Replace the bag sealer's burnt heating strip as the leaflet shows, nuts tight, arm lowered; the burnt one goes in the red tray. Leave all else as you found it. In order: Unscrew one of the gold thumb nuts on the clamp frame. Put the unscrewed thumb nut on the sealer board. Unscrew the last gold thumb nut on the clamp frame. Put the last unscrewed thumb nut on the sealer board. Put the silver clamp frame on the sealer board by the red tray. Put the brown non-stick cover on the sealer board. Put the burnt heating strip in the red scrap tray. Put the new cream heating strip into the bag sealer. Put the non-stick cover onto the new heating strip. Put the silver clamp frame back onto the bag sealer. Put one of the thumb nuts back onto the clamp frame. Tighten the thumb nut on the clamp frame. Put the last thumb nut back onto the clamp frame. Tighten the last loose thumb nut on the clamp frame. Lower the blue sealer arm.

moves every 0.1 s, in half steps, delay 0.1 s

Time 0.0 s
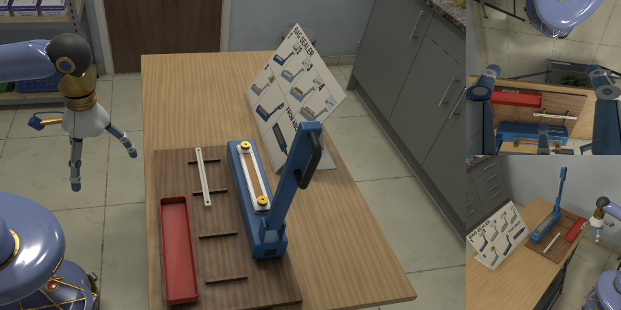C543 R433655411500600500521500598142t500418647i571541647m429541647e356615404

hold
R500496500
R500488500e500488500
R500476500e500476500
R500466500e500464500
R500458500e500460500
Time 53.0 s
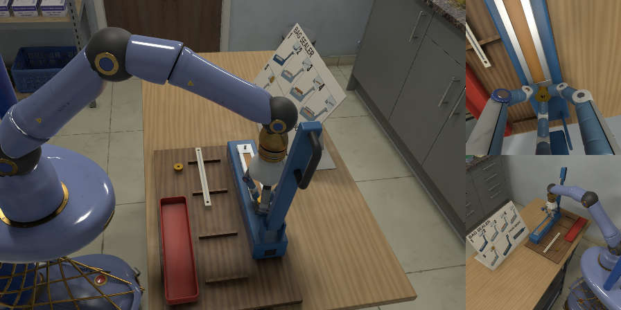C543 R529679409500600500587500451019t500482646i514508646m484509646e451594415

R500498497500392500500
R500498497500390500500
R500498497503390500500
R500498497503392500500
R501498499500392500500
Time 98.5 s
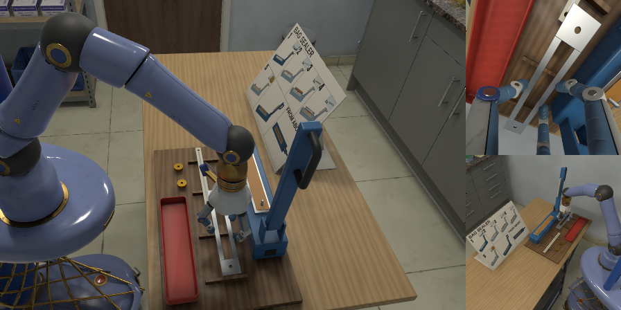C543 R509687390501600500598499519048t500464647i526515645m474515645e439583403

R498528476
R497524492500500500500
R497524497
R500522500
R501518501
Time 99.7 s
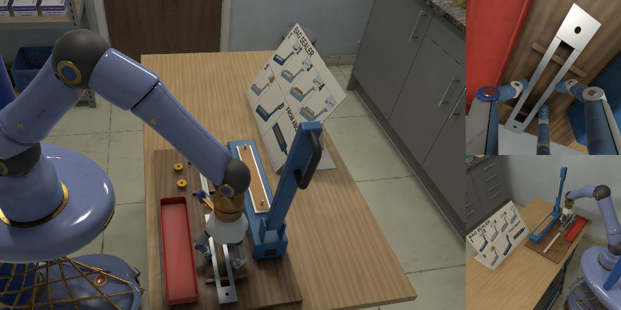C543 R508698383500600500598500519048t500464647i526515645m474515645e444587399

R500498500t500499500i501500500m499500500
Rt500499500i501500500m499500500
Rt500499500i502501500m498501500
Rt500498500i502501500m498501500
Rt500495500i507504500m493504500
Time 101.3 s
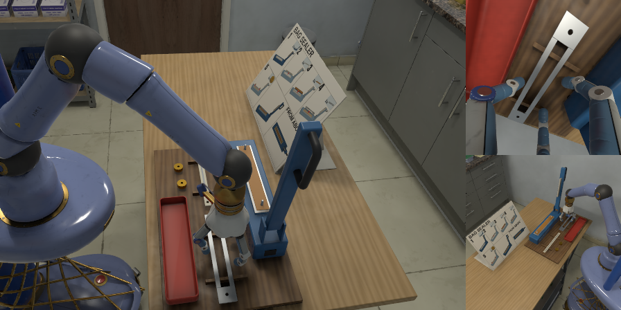C543 R508690383501600500598499519069t500457647i537521647m463521647e441585400

R500462500
R500480500
hold
hold
hold
Rt500498500i502501500m498501500
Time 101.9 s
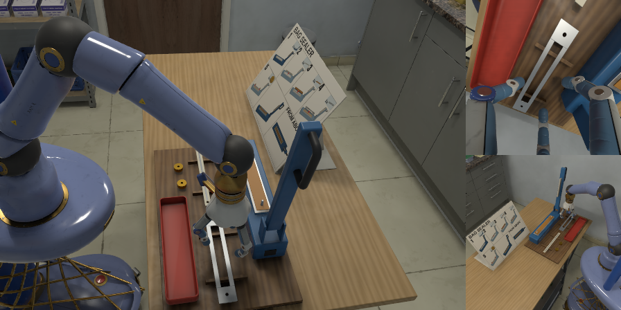C543 R508684383501600500598499519069t500457647i537521647m463521647e438583400

Rt500489502i510506502m490506502
Rt500476503i522513502m478513502
Rt500471501i529517500m471517500
Rt500475499i524514498m476514498
Rt500484497m486508497
Rt500492498
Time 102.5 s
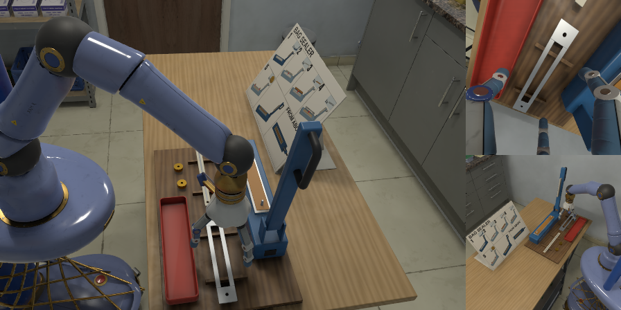C543 R508684383500600500598500519134t500426649i565538648m434538648e438583400

hold
hold
R500498503t500511500i496498500m505497500
R500498508t500513500i491495500m510494500
R502496518i491495500m510494500
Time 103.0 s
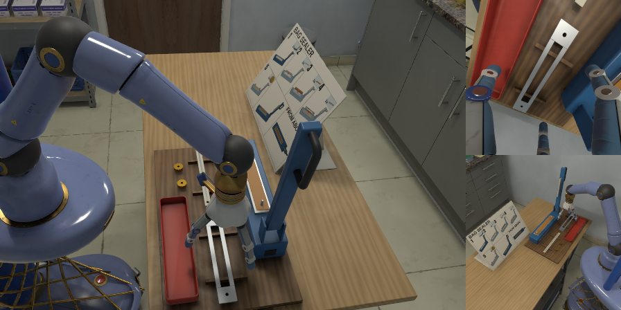C543 R508684383500600500598500518142t500421647i569540647m431540647e438583400

R502494527t500507499i492495499m509495499
R501492537t500505499i492495499m509495499
R502490544t500505500i491495500m510494500
R504488551t500505500i490494500m511494500
R504488554t500507500i490494500m511494500
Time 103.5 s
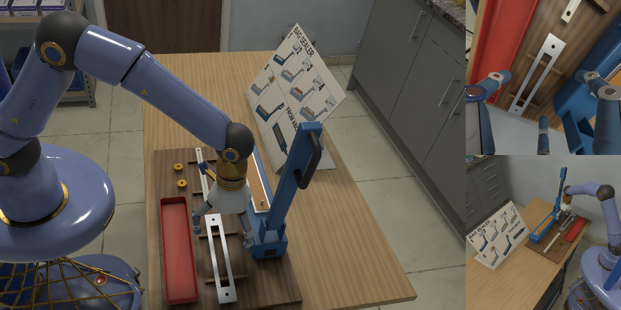C543 R508682391501600500598499518110t500436646i555531647m447531646e437582404

R502488555t500507500i490495500m510494500
R505488555t500508500i490494500m510494497
R508488555t500508500i490494496m510494493
R509490554t500508500i490494492m508495493
R514492552t500508500i492495491m505497494
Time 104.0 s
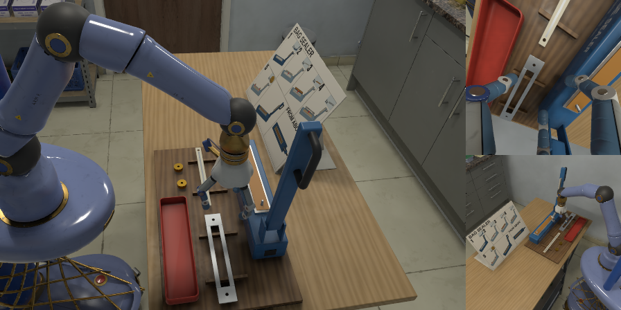C543 R510679406501600500598499519078t500447647i539523646m463521643e436581409

R522492552t500511495m504497494
R528494549t500512491i496498494m503498495
R530496546t500510491m502499497
R533496546i498499498
R535498545t500502497
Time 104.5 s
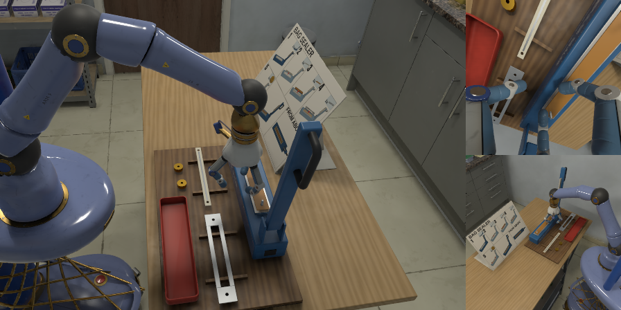C543 R516677420500600500598500518053t500463639i529517635m471517634e440584414

R533498540500500497500t500501500i499499500m501499500
R530496538t500501502i496498498m505497498
R523496531t500500499i501500500m500501500
R519498524t500501497m499501500
R514498517
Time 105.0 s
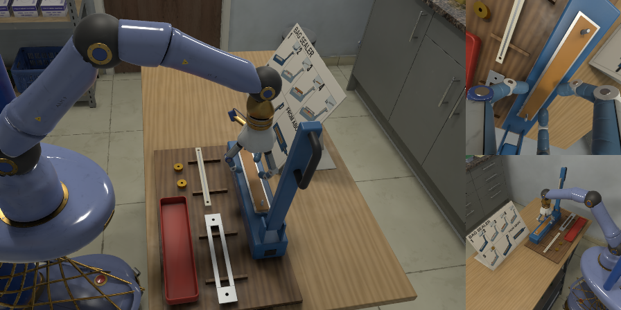C543 R524676431501600500598499518048t500466637i527515633m473515633e447589418

R507500510
R503500503i500501500
hold
hold
hold
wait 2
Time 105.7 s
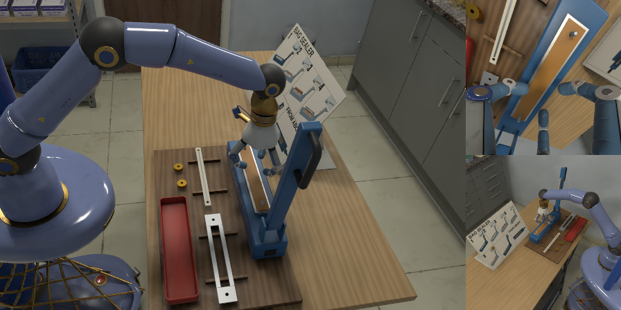C543 R526676433501600500598499518051t500467634i529517634m471517634e448591420

hold
R500508500
R500520500499500501500
R500526500500500503500
R501526501
R500522500
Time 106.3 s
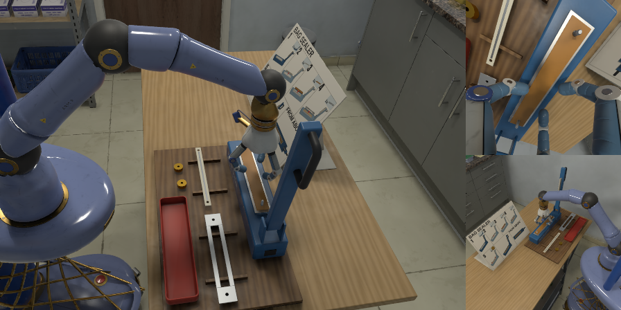C543 R526680433500600500598500518051t500467634i529517634m471517634e450592420

R500516500
R500514500
R500512500
hold
hold
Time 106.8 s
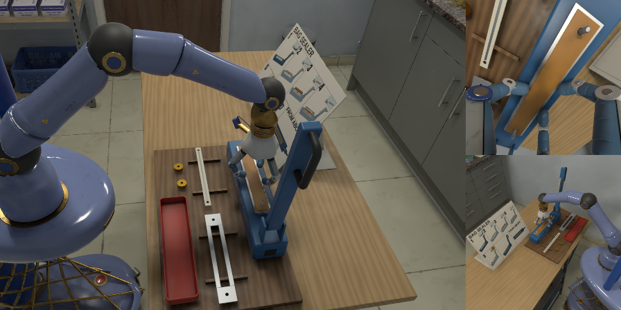C543 R526684433500600500598500518051t500467634i529517634m471517634e451594420

R500500500
hold
Rt500503499i498498499m502498499
Rt500508499i493496499m507496499
Rt500503500i498499500m502499500
Rt500501499i497498498m503499498
Rt500501498i497498497m503498497
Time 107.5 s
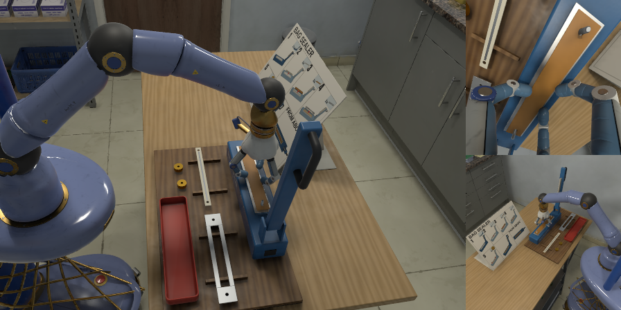C543 R526684433500600500598500518042t500472634i525515634m475515633e451594420

Rt500503498i496497497m504497497
Rt500507498i493496498m507496498
Ri493496498m507496498
hold
hold
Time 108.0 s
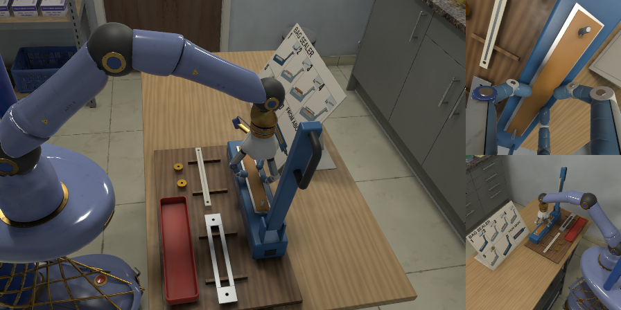C543 R526684433500600500598500518036t500472633i521514632m479514632e451594420

hold
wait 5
R499498499
R499494499
R500490500
R500488500
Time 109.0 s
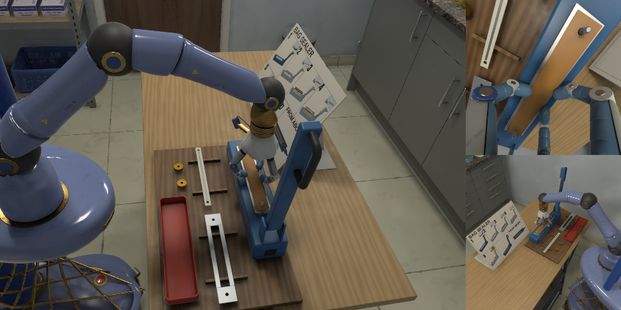C543 R526684433500600500598500518035t500472634i520513631m480514631e451594420

R500488500
R500490500
R500494500
hold
hold
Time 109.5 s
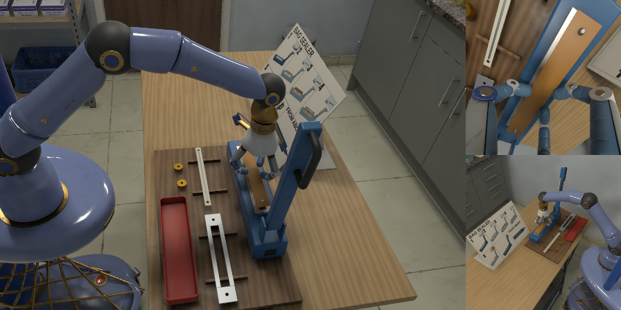C543 R526681433500600500598500518035t500472634i520513631m480514631e450593420

R500494500
R500490500
R500486500
R500484500
R500484500
